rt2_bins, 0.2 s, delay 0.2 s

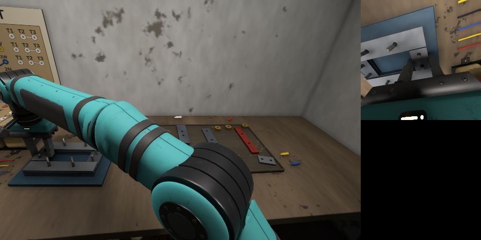R 482 873 48, 1 0 -100, -17 99 0, 40. Camera 53 405 465, 87 6 -48, 11 -99 7

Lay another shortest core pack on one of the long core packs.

0 128 128 128 128 128 128 187
